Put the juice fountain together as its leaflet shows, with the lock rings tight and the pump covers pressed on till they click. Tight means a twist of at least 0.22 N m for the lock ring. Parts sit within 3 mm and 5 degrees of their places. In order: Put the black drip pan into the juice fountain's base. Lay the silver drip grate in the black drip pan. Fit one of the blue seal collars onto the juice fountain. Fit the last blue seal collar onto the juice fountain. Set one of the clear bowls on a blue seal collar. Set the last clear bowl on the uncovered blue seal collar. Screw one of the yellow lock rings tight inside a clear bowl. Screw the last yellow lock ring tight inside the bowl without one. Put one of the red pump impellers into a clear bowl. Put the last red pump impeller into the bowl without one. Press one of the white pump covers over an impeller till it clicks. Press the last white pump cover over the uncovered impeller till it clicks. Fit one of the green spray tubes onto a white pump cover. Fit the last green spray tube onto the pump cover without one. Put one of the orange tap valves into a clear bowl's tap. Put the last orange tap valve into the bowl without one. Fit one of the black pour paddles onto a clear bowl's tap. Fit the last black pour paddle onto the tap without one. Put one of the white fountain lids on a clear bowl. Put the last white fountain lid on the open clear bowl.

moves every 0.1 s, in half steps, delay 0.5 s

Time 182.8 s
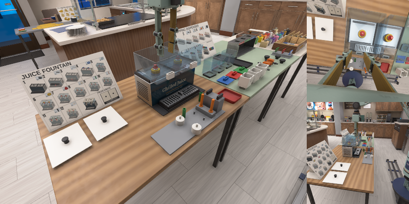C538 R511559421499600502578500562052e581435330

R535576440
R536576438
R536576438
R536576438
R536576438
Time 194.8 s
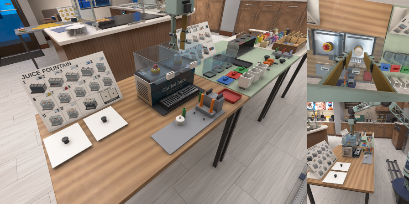C538 R531571468500600500580500560052e583461365

R493498393496524498500
R492504395496524498500
R492512398496522498500
R493528408497520500500
R493552420497518500500
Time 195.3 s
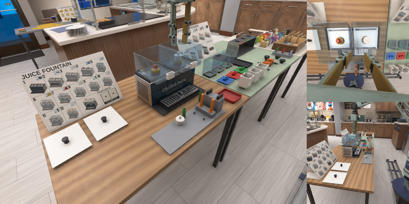C538 R529558447499600501589500546052e587444347

R495574432494516500500
R495586440494514500500
R496592445497512500500
R495590443499512501500
R496588442499512501500
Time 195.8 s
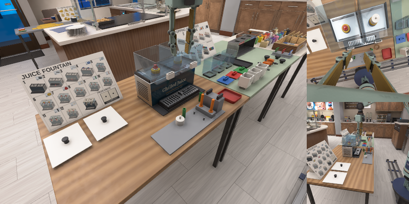C538 R527561419500600502597500526052e589431328

R496590442499512501500
R496588445499512501500
R497588446499512501500
R496582453499510501500
R498572464499508501500
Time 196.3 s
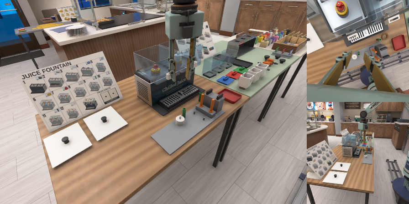C538 R525585402500600501599500512052e585432325

R498550480
R500528492
R500512497
hold
hold
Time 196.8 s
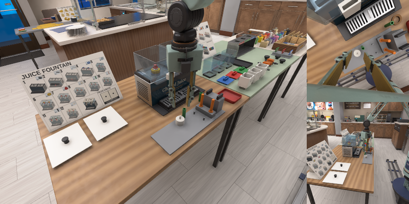C538 R524609387500600500600500501052e576437328

hold
R500508500
R500518500
R499532501
R500540500
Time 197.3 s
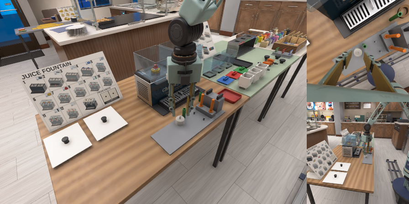C538 R524617384500600500600500499052e573440330

R500544500
R500536500
R500526500503502500500
R500516500
hold
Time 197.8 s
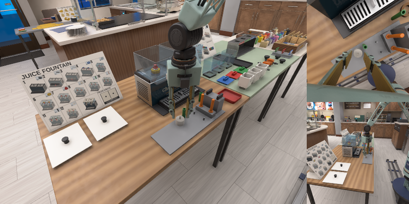C538 R524621384500600499600500499052e571442332

hold
hold
R501500501500500500478
hold
hold
